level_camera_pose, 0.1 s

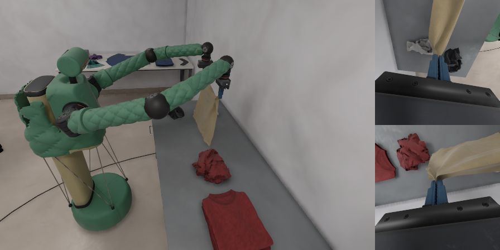R 236 540 1078, -1 100 0, -22 0 98, 2. L 161 549 1428, 0 100 0, -99 0 -15, 2. Base. Camera 1814, 3 58 81, 100 -5 0
R559635519499600500478500598002 L540637607500600500401500485002 B500500500

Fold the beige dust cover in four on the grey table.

R564636521500600500478500598000 L545638608500600500401500485000
